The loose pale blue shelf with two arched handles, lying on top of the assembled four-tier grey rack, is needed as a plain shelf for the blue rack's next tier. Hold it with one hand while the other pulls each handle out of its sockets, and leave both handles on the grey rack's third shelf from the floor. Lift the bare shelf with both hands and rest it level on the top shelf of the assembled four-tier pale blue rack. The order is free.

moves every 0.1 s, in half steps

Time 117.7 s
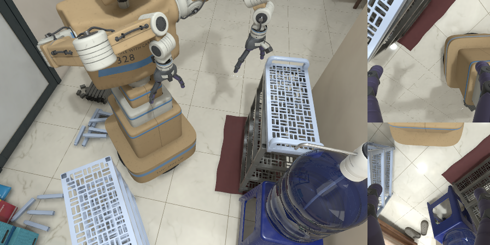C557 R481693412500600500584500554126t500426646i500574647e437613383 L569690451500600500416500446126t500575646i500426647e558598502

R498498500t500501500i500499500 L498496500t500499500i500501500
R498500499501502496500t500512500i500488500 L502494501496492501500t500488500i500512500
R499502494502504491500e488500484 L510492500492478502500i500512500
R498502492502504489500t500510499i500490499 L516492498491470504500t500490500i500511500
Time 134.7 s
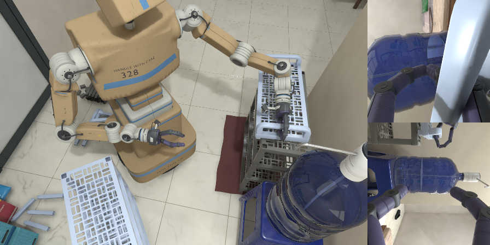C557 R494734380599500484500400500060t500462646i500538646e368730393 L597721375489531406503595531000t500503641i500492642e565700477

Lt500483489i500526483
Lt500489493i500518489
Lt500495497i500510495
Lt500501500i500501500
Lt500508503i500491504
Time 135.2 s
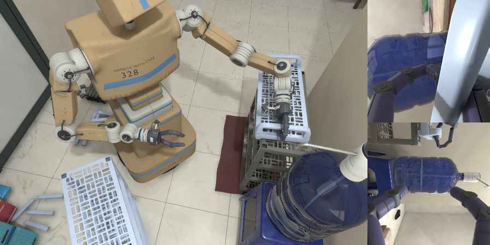C557 R494734380599500484500400500060t500462646i500538646e368730393 L597720375489531406503595531000t500503641i500492642e565700477

Li500490504
Lt500499500i500501500
Lt500483491i500524487
Lt500472482i500539472
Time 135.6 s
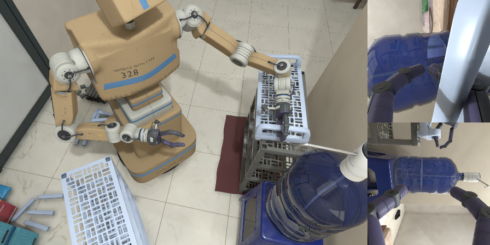C557 R494734380599500484500400500060t500462646i500538646e368730393 L597721375489531406503595531000t500504641i500491643e565700477

Lt500477484i500533475
Lt500483489i500526483
Lt500490494i500518490
Lt500496497i500509495
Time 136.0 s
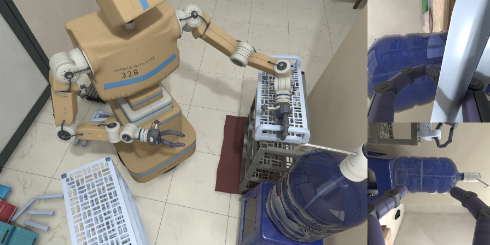C557 R494734380599500484500400500060t500462646i500538646e368730393 L597721375489531406503595531000t500502640i500492642e565700477

Lt500502500i500500501
Lt500508503i500491504
Li500490504
Lt500499501i500501500
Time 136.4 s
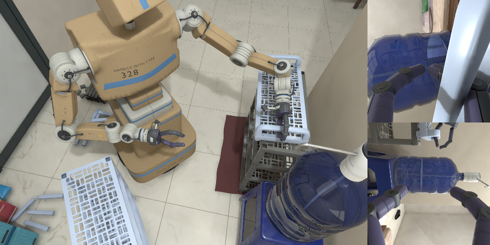C557 R494734380599500484500400500060t500462646i500538646e368730393 L597720375489531406503595531004t500508642i500488644e565700477

Lt500483492i500524487
Lt500472482i500539472
Lt500476483
Lt500483489i500525484
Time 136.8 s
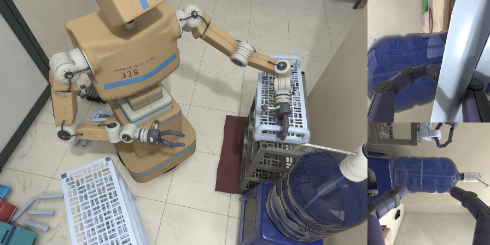C557 R494734380599500484500400500060t500462646i500538646e368730393 L597721375489531406503595531000t500503640i500493641e565700477

Lt500489493i500517490
Lt500495497i500508496
Lt500501500i500500501
Lt500508503i500490504
Li500490504
Lt500499500i500501500
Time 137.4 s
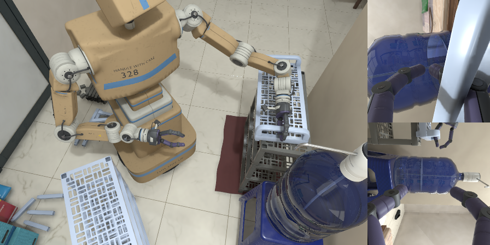C557 R494734380599500484500400500060t500462646i500538646e368730393 L597720375489531406503595531008t500510643i500486645e565700477

Lt500483491i500524487
Lt500471483i500539473
hold
Lt500483489i500525483
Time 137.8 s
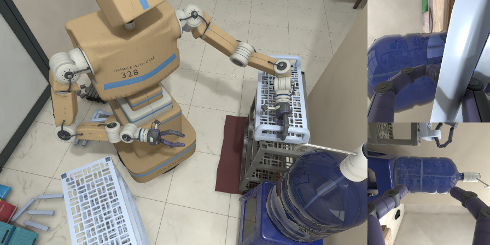C557 R494734380599500484500400500060t500462646i500538646e368730393 L597721375489531406503595531000t500502640i500492642e565700477

Lt500490494i500518490
Lt500496497i500509496
Lt500502500i500500501
Lt500508503i500491504
Lt500508503i500490504
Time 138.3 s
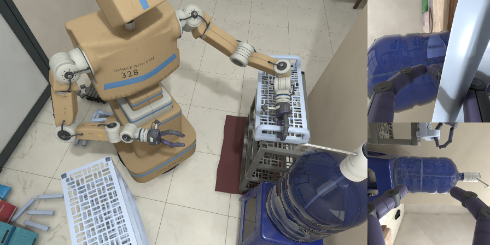C557 R494734380599500484500400500060t500462646i500538646e368730393 L597720375489531406503595531004t500508642i500488644e565700477

Lt500500501i500499500
Lt500484492i500522488
Lt500472483i500538474
Lt500475484i500534475
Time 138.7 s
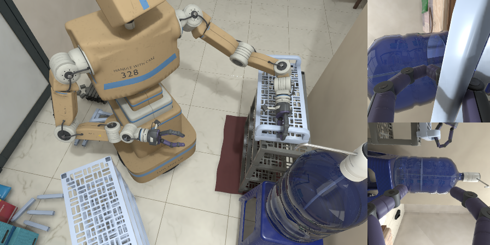C557 R494734380599500484500400500060t500462646i500538646e368730393 L597721375489531406503595531000t500503640i500493641e565700477

Lt500482489i500526483
Lt500489493i500518490
Lt500495496i500510495
Lt500501500i500501500
Lt500507503i500491504
Lt500507503i500490504
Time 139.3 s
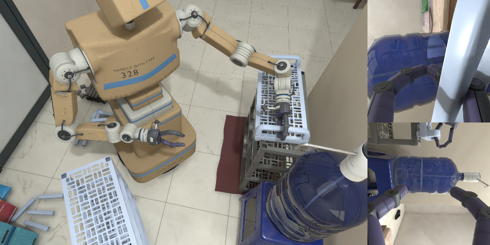C557 R494734380599500484500400500060t500462646i500538646e368730393 L597720375489531406503595531000t500506642i500490643e565700477

Lt500504502i500493503
Lt500488495i500517492
Lt500474486i500535478
Lt500472482i500538472
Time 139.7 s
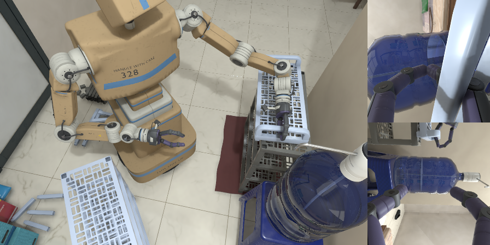C557 R494734380599500484500400500060t500462646i500538646e368730393 L597720375489531406503595531000t500503641i500492642e565700477

Lt500480487i500529480
Lt500486491i500521487
Lt500492495i500513493
Lt500499498i500504498
Lt500505501i500495502
Lt500508503i500490504
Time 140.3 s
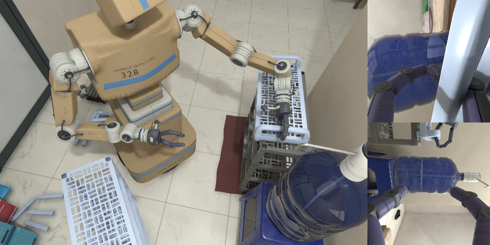C557 R494734380599500484500400500060t500462646i500538646e368730393 L597720375489531406503595531000t500505641i500491642e565700477

Lt500506503i500491504
Lt500490495i500514493
Lt500475485i500534478
Lt500472482i500539472
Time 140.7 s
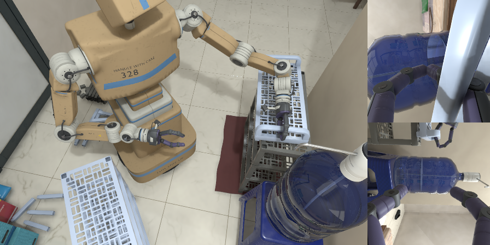C557 R494734380599500484500400500060t500462646i500538646e368730393 L597720375489531406503595531000t500503640i500493641e565700477

Lt500480488i500528481
Lt500487492i500521488
Lt500493496i500513494
Lt500499499i500504499
Lt500505502i500495503
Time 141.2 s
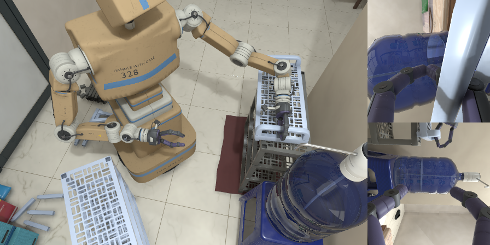C557 R494734380599500484500400500060t500462646i500538646e368730393 L597721375489531406503595531000t500504641i500492642e565700477

Lt500508503i500490504
hold
Lt500490495i500514493
Lt500475486i500534478
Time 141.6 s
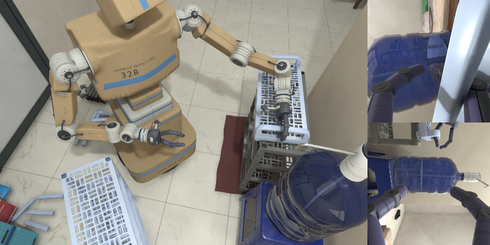C557 R494734380599500484500400500060t500462646i500538646e368730393 L597720375489531406503595531000t500504641i500492642e565700477

Lt500472482i500539472
Lt500480487i500528480
Lt500487492i500521488
Lt500493496i500513494
Lt500499499i500504498
Lt500505502i500495502
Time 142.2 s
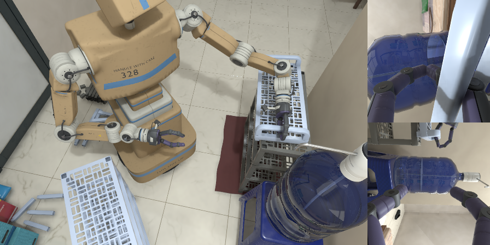C557 R494734380599500484500400500060t500462646i500538646e368730393 L597721375489531406503595531000t500504641i500491642e565700477

Lt500508503i500490504
hold
Lt500490495i500514493
Lt500475486i500534478
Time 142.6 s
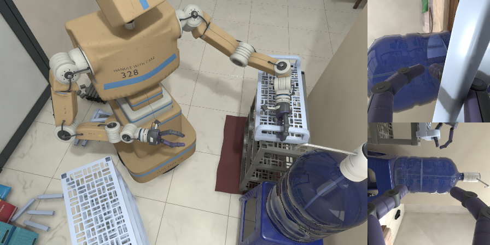C557 R494734380599500484500400500060t500462646i500538646e368730393 L597720375489531406503595531005t500508642i500487644e565700477

Lt500472482i500538472
Lt500480488i500528481
Lt500487492i500521488
Lt500493496i500513494
Lt500499499i500504499
Lt500506502i500495503
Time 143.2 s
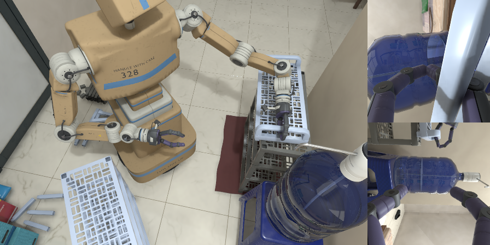C557 R494734380599500484500400500060t500462646i500538646e368730393 L597721375489531406503595531000t500504641i500492642e565700477

Lt500508503i500490504
hold
Lt500490495i500514493
Lt500475486i500534478
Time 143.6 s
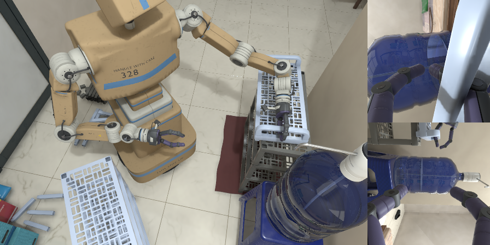C557 R494734380599500484500400500060t500462646i500538646e368730393 L597720375489531406503595531000t500505641i500492642e565700477

Lt500472482i500539472
Lt500480487i500528480
Lt500487492i500521488
Lt500493496i500512494
Lt500499499i500504499
Lt500505502i500494503
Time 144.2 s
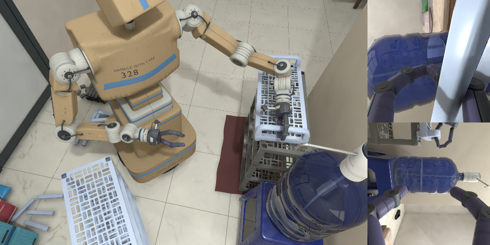C557 R494734380599500484500400500060t500462646i500538646e368730393 L597721375489531406503595531000t500504641i500492642e565700477

Lt500508503i500490504
hold
Lt500490495i500514492
Lt500475486i500534478
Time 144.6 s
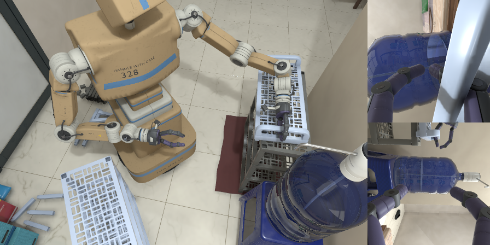C557 R494734380599500484500400500060t500462646i500538646e368730393 L597720375489531406503595531000t500505641i500492642e565700477

Lt500472482i500538472
Lt500480487i500529480
Lt500487492i500521488
Lt500493496i500513494
Lt500499499i500504499
Lt500505502i500495503
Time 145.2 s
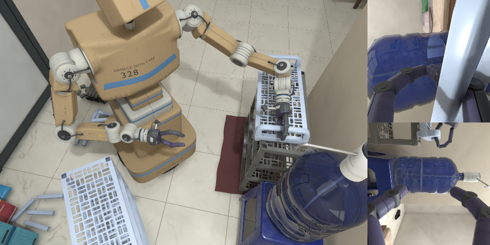C557 R494734380599500484500400500060t500462646i500538646e368730393 L597721375489531406503595531000t500504641i500492642e565700477

Lt500508503i500490504
hold
Lt500491496i500512494
Lt500476487i500532480
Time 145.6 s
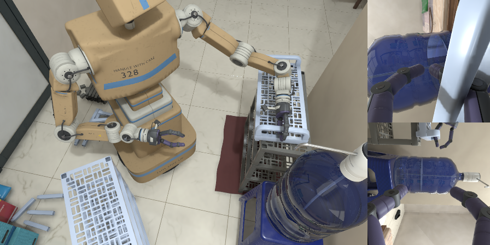C557 R494734380599500484500400500060t500462646i500538646e368730393 L597720375489531406503595531006t500509642i500487644e565700477

Lt500471482i500539472
Lt500480487i500529480
Lt500487491i500521487
Lt500493495i500513493
Lt500499499i500505499
Lt500505502i500495503
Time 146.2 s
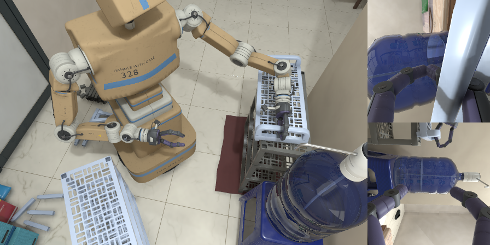C557 R494734380599500484500400500060t500462646i500538646e368730393 L597721375489531406503595531000t500504640i500492642e565700477

Lt500508503i500489504
hold
Lt500491496i500512494
Lt500476487i500533480
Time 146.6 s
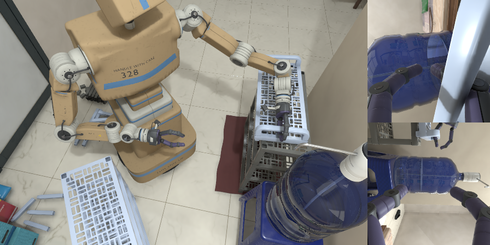C557 R494734380599500484500400500060t500462646i500538646e368730393 L597720375489531406503595531006t500509642i500486644e565700477

Lt500471482i500539472
Lt500480487i500529480
Lt500486491i500521487
Lt500493495i500513493
Lt500499499i500505499
L504490499500498500500t500505502i500495503
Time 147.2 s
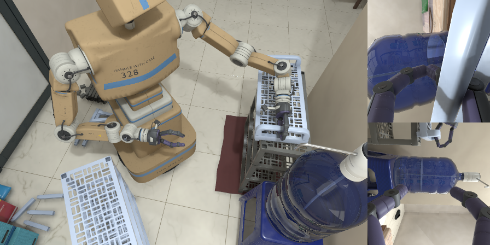C557 R494734380599500484500400500060t500462646i500538646e368730393 L597721375489531406503595531000t500503640i500492641e565700477

L512484499t500508503i500489504
L522484497500496500500
L527488494500492500500t500494497i500508496
L527494494502488500500t500478488i500530483
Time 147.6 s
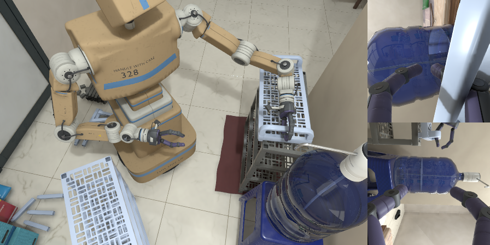C557 R494734380599500484500400500060t500462646i500538646e368730393 L602719374492531405502595531008t500510643i500485644e566696475

L527498494501488498500t500470482i500540472
L521504495t500478486i500530479
L512508497500498500500t500485491i500523486
L503504497t500492495i500515493
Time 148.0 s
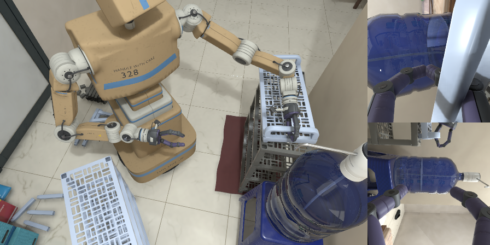C557 R494734380599500484500400500060t500462646i500538646e368730393 L608720373497531405501595531000t500502640i500492641e567693472

Lt500498498i500506498
L496498501t500504501i500497502
Lt500508503i500490504
Lt500507503i500490504
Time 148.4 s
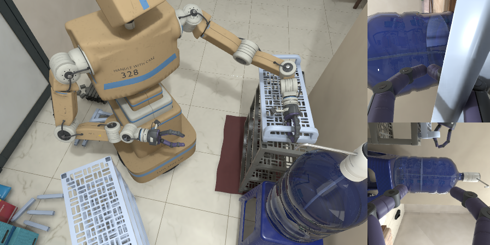C557 R494734380599500484500400500060t500462646i500538646e368730393 L608721372497531405501595531000t500506641i500490643e567692471

Lt500495498i500507497
Lt500479489i500529483
L494494501t500506503i500497502
Lt500515505i500492505
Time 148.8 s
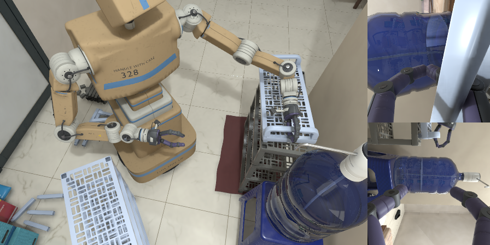C557 R494734380599500484500400500060t500462646i500538646e368730393 L608721372497531405501595531000t500503640i500492642e567692472

Li500492505
Li500498502
Lt500504501i500502501
Lt500503500i500504500
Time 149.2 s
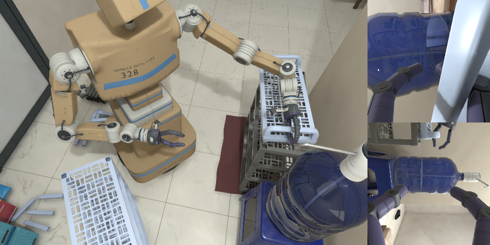C557 R494734380599500484500400500060t500462646i500538646e368730393 L608721372497531405501595531017t500519646i500485647e567692472

Lt500510500i500487500
Lt500508500
hold
Lt500501500i500495499
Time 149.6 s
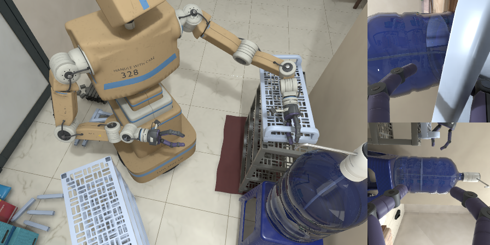C557 R494734380599500484500400500060t500462646i500538646e368730393 L608721372497531405501595531037t500527646i500474647e567692472

hold
hold
Lt500499500i500501500
hold
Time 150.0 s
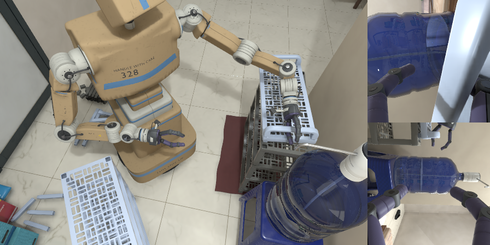C557 R494734380599500484500400500060t500462646i500538646e368730393 L608721372497531405501595531038t500527646i500473646e567692472

hold
hold
hold
hold
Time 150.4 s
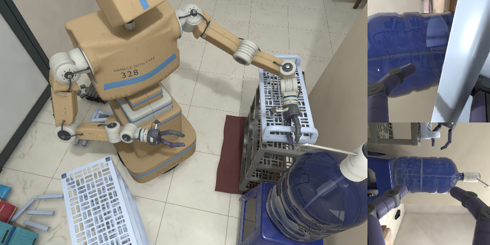C557 R494734380599500484500400500060t500462646i500538646e368730393 L608721372497531405501595531036t500527646i500474646e567692472

hold
hold
hold
hold
